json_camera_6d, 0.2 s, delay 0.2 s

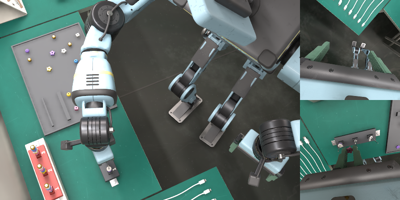R -146 157 1212, -4 39 92, -42 -84 33, 17. L 270 165 1077, -4 39 92, -77 -60 22, 110. Base. Camera 2099, 4 -39 -92
{"right": {"position": [-0.146, 0.157, 1.212], "rotation": [-0.905, 0.377, -0.197, -0.423, -0.842, 0.334], "gripper": 0.017}, "left": {"position": [0.270, 0.165, 1.077], "rotation": [-0.642, 0.694, -0.324, -0.765, -0.604, 0.222], "gripper": 0.110}, "base": [0.000, 0.000, 0.000]}

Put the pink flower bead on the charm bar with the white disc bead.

{"right": {"position": [-0.129, 0.189, 1.201], "rotation": [-0.904, 0.375, -0.203, -0.425, -0.840, 0.337], "gripper": 0.014}, "left": {"position": [0.270, 0.165, 1.077], "rotation": [-0.643, 0.694, -0.324, -0.765, -0.605, 0.222], "gripper": 0.110}, "base": [0.000, 0.000, 0.000]}
